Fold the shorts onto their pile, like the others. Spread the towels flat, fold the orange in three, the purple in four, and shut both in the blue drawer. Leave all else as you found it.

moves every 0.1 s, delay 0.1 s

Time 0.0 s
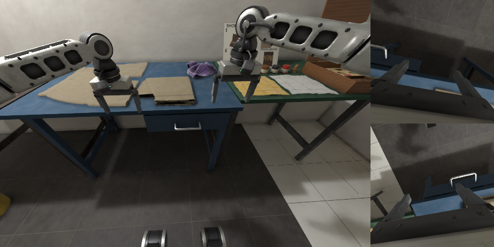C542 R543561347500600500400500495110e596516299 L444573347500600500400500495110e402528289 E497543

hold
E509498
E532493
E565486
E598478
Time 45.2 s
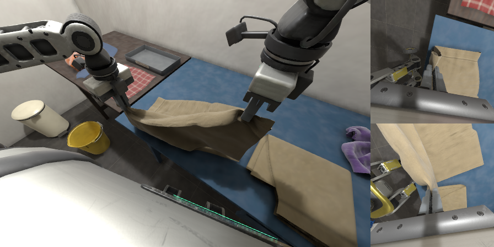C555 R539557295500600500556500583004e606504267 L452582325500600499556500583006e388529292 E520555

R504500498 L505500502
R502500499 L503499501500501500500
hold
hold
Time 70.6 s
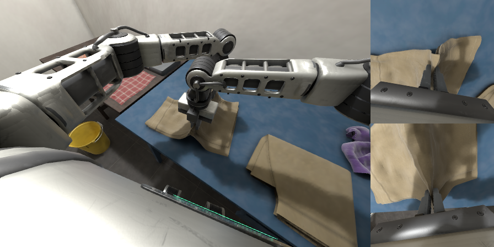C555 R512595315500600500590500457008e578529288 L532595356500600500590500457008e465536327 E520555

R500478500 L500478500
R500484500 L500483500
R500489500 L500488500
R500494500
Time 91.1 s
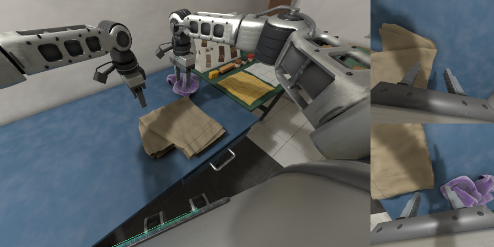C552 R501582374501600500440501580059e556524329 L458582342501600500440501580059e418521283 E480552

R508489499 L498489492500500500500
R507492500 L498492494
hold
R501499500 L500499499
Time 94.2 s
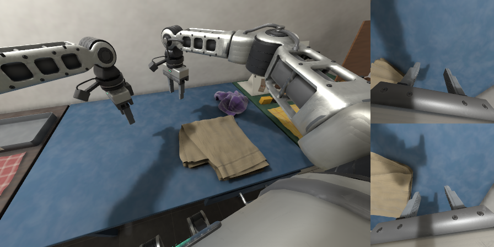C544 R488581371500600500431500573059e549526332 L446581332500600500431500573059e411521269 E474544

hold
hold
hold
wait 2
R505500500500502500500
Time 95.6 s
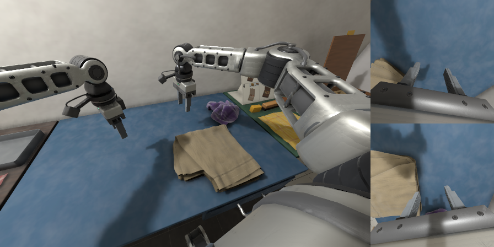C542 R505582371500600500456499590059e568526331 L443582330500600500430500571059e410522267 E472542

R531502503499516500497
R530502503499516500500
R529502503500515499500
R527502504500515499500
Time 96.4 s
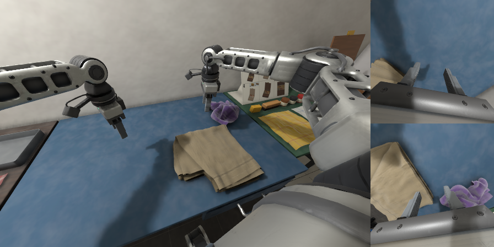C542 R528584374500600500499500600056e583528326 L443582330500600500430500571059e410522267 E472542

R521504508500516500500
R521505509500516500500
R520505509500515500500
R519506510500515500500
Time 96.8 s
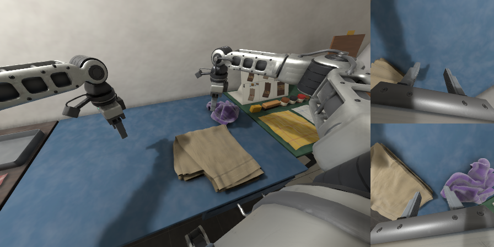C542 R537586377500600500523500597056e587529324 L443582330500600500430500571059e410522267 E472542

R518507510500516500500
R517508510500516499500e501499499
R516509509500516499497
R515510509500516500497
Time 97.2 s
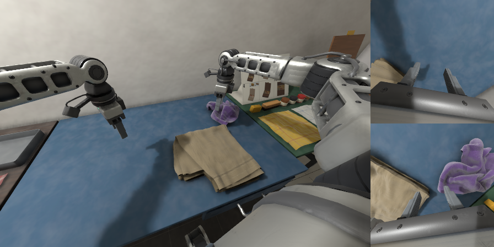C542 R546589382500600500548500588056e588530324 L443582330500600500430500571059e410522267 E472542

R515512508500516500500
R514513506500515500500
R512515505500515500500
R510521504501514500500
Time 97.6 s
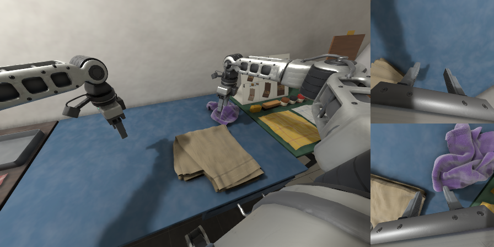C542 R552595385500600499567500574053e589532323 L443582330500600500430500571059e410522267 E472542

R508526502501512500500
R506523501500509500500
R504517501500507500500
R501509500
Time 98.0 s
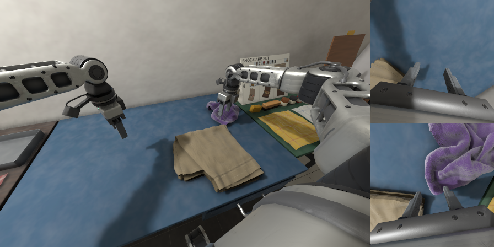C542 R556604386500600500578500562053e588535323 L443582330500600500430500571059e410522267 E472542

R500503500
hold
hold
R500502499500499500500
R500505498
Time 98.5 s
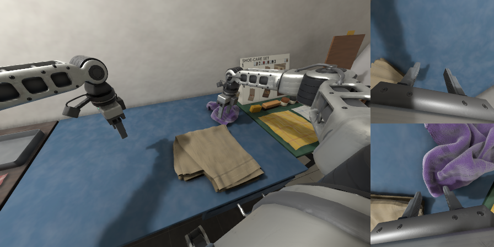C542 R556606386500600500579500561053e588535323 L443582330500600500430500571059e410522267 E472542

R501509498500498500500
R501511498500497500500
R501513498500497500500
R501515498500498500500
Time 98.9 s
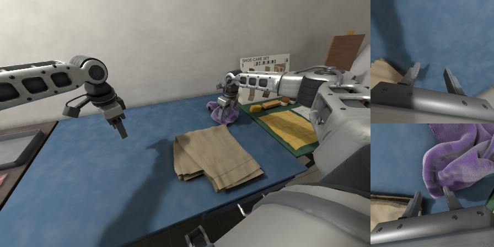C542 R556610385500600500577500564053e588537323 L443582330500600500430500571059e410522267 E472542

R501516498500499500500
R500516499
R500515500
R500513500
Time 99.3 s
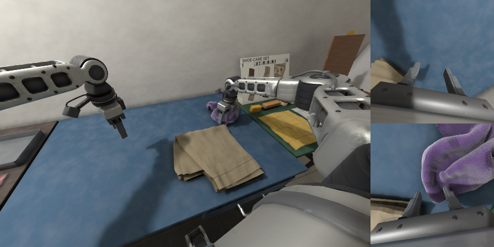C542 R556617385500600500576500565053e587539324 L443582330500600500430500571059e410522267 E472542

R501510500
R500506500
R500503499
hold
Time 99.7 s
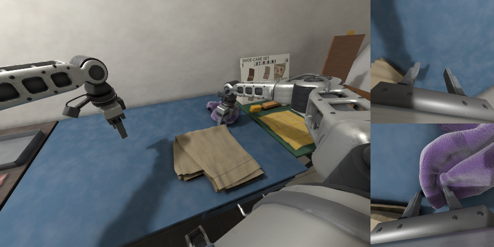C542 R556620384500600500576500565053e587541324 L443582330500600500430500571059e410522267 E472542

R501500500
hold
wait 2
R500500500500500500489
hold
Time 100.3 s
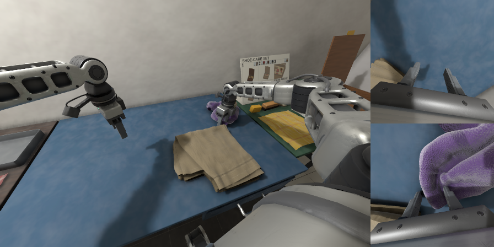C542 R557621384500600500576500565053e587541324 L443582330500600500430500571059e410522267 E472542

hold
hold
R500500500500500500488
hold
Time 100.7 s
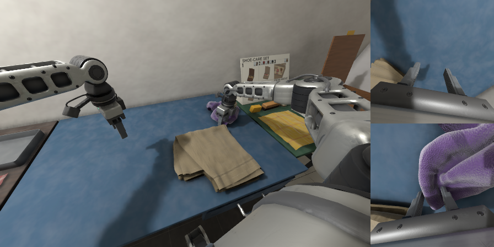C542 R557621384500600500576500565031e587541324 L443582330500600500430500571059e410522267 E472542

hold
hold
R500500500500500500490
R500500500500500500490
R500500500500500500497
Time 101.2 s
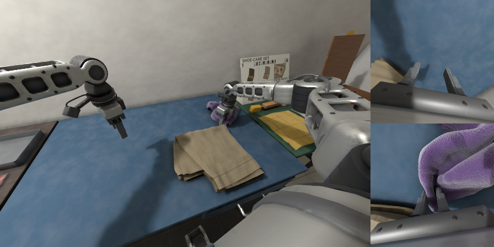C542 R557621384500600500576500565020e587541324 L443582330500600500430500571059e410522267 E472542

hold
hold
hold
R500500500500500500491
R500500500500500500491
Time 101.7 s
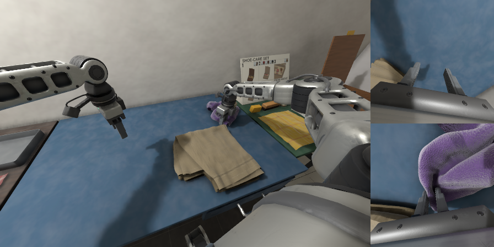C542 R557621384500600500576500565009e587541324 L443582330500600500430500571059e410522267 E472542

hold
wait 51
R500497501
R500492502
R500486502
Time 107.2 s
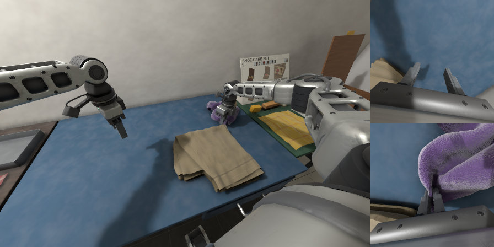C542 R557620384500600500576500565008e587540324 L443582330500600500430500571059e410522267 E472542

R500481503
R500476504
R501474505
R501473505
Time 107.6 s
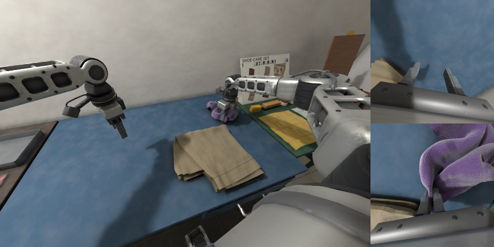C542 R557611386500600500576500565008e588537323 L443582330500600500430500571059e410522267 E472542

R501473504
R501472504501500500500e502488500
R501472505502500501500e503488499
R502473505502500501500e502490499
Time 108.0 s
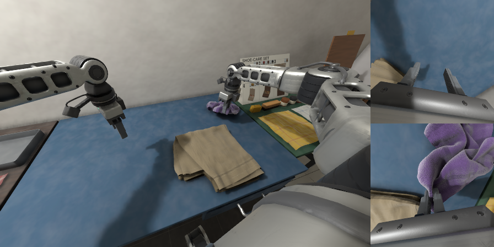C542 R557599388500600501576499565008e589532323 L443582330500600500430500571059e410522267 E472542

R502473505502500501500
R501473506503500501500
R501473506503500501500
R501473505504500501500
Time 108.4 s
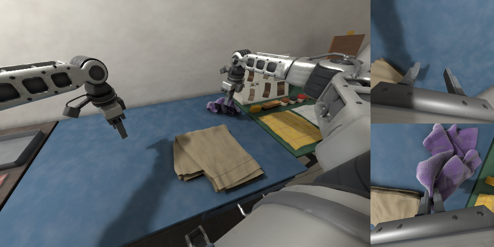C542 R558587390498600505576498565008e590529322 L443582330500600500430500571059e410522267 E472542

R502473505504500501500
R502476505504500501500
R501479505504500501500
R500484504
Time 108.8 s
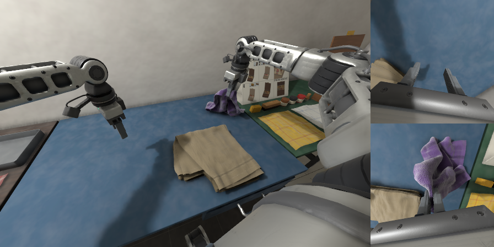C542 R559576392496599511576496564008e591526321 L443582330500600500430500571059e410522267 E472542

R501489503502500500500
R500494502
R500498500
hold
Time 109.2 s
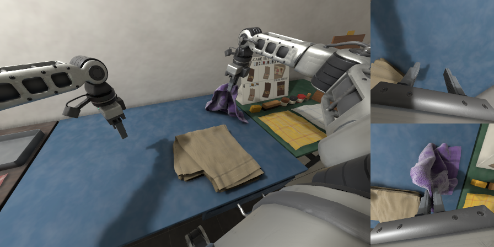C542 R559572394496599513576494564008e591525321 L443582330500600500430500571059e410522267 E472542

hold
hold
hold
hold
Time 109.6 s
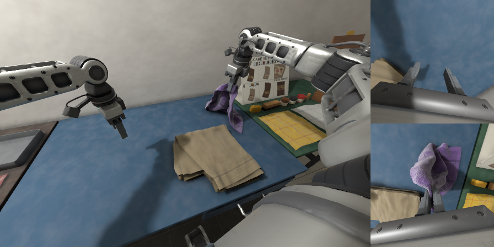C542 R559572393496599513576494564008e591525321 L443582330500600500430500571059e410522267 E472542

hold
hold
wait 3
R500497500e500496500 L500497500
R500490500e500488500 L500490500e500490500
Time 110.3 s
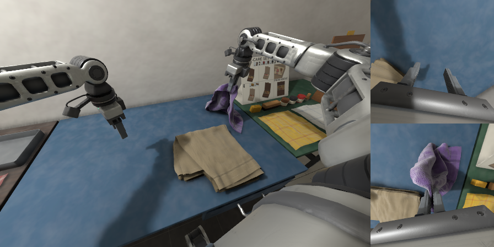C542 R559572393496599513576494564008e591526321 L443582330500600500430500571059e410522267 E472542

R500482500e500481500 L500482500e500482500
R500475500e500477500 L500476500e500477500
R500472500e500475500 L500472500e500475500
R500472500e500475500 L500472500e500475500
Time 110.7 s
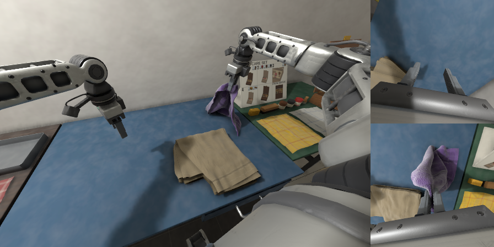C542 R559571393496599513576494564008e591526321 L443581330500600500430500571059e410523267 E472542

R500475500e500476500 L500475500e500476500
R500477500e500477500 L500478500e500477500
R500479500e500478500 L500479500e500478500
R500482500e500480500 L500482500e500480500
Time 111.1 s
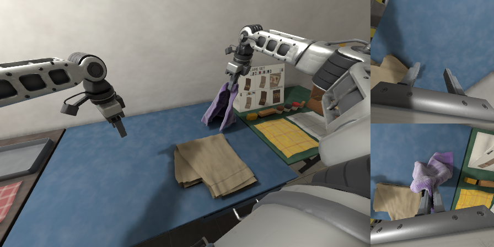C542 R559570393496599513576494564008e591524321 L443580330500600500430500571059e410521266 E472542

R500488500e501484500 L500488500e500485500
hold
hold
hold
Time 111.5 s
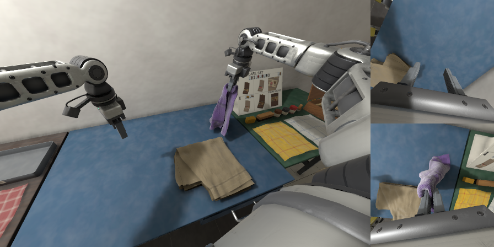C542 R559572393496599513576494564008e592525321 L443582330500600500430500571059e410522267 E472542

hold
hold
hold
hold
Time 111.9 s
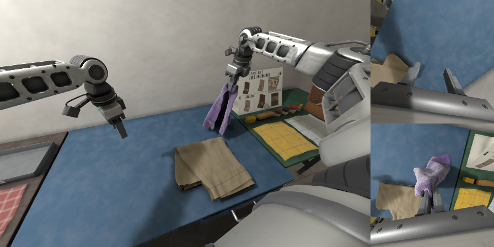C542 R559572393496599513576494564008e592525321 L443582330500600500430500571059e410522267 E472542

hold
hold
hold
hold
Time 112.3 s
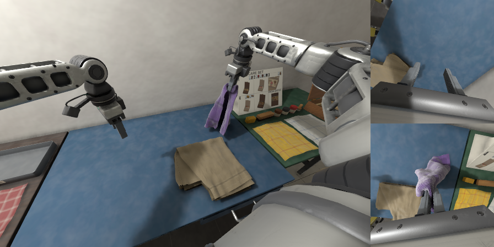C542 R559572393496599513576494564008e591525321 L443582330500600500430500571059e410522267 E472542

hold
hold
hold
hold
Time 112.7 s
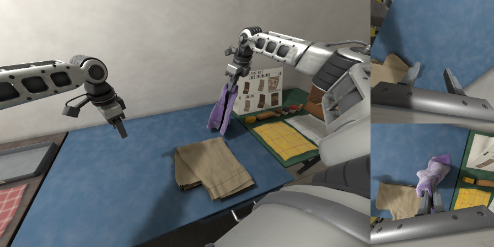C542 R559572393496599513576494564008e591525321 L443582330500600500430500571059e410522267 E472542

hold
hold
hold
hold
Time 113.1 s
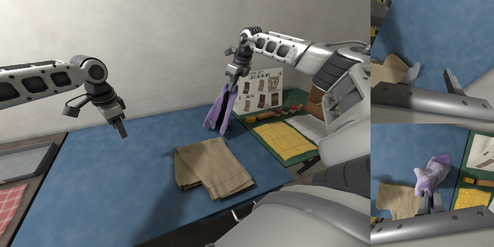C542 R559572393496599513576494564008e591525321 L443582330500600500430500571059e410522267 E472542

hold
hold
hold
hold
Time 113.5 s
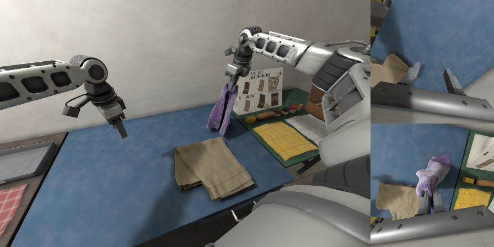C542 R559572393496599513576494564008e591525321 L443582330500600500430500571059e410522267 E472542

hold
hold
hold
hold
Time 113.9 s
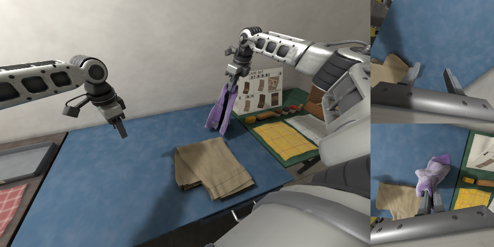C542 R559572393496599513576494564008e591525321 L443582330500600500430500571059e410522267 E472542

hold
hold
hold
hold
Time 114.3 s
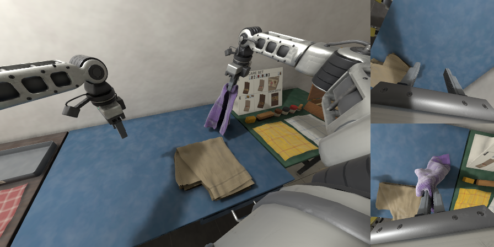C542 R559572393496599513576494564008e591525321 L443582330500600500430500571059e410522267 E472542

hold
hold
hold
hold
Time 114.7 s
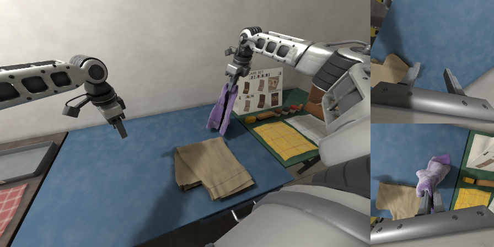C542 R559572393496599513576494564008e591525321 L443582330500600500430500571059e410522267 E472542

R499493502501500501500 L500501499501500500500
R498485504503500501500 L499501499502499499500
R496476505505500501500 L498502498504498498500
R495469506506500502500 L497503497506498498503
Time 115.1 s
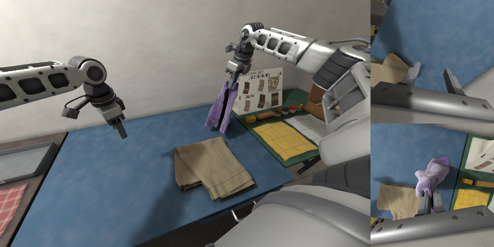C542 R558566395495598517576493564008e591523321 L443582330501600503429499570059e408522265 E472542

R493463508507500502500 L496503495507497498500
R491461508507500502500 L495503495507497497500
R488463506507500502500 L494504495508497496500
R487467505507500502500 L493504495509496496500
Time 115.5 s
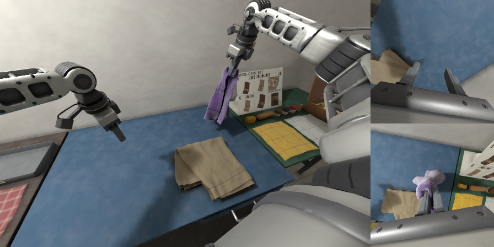C542 R554550398492596527577489563008e590519321 L441584328505599514426494567062e401523259 E472542

R486471503506500502500 L492504494509496496500
R485476502506500502500 L491504493509497496500
R479478500506500502500 L488505493509497496500
R473480497505501502500 L486505492509496495503
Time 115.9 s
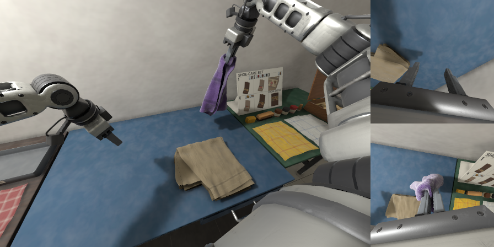C542 R548540399489593535577486562008e588516322 L438585325509596527422490562062e394525252 E472542

R467481495505502502500 L484505491509496495500
R463483493505502502500e490490503 L483504490510496495500e483506468
R461485492504501502500e488489503 L483504490510496495500e484506467
R460487491504501502500 L483504490510496494500e486507468
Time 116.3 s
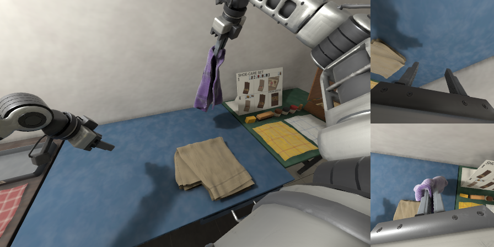C542 R534533396487590542579484559008e584513323 L431588321514590541418487555065e386529240 E472542

R460490490503502502500 L485504491510496494500e488510469
R461492489501502502500 L488503492510497495500
R462493489500502502500 L491503493509497495500
R463496489500502502500 L492504494508497494500
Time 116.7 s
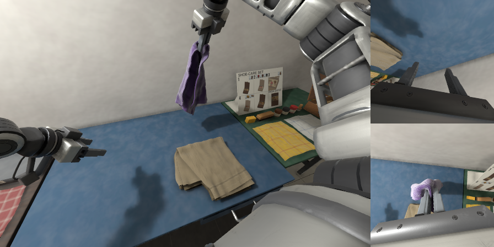C542 R515528391486588545581484556008e574508326 L424589317519581556413487548065e380533224 E472542

R464497488499502502500 L494504494508497494500
R464497486499502503500 L494503494509497495503
R464497486499502503500 L495503494509497495500
R463497486499502503500 L495503494508498494500
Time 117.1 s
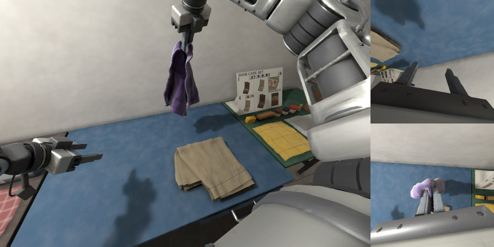C542 R501527386484588544583488554008e567507327 L422590315522572565411488543068e379536217 E472542

R463498485499503504500 L495503495508498494500
R464498484499503504500e479492500 L495503495508498494500
R465499484499503504500 L497502495508498495500
R465498484499503504500 L499502495507498495500
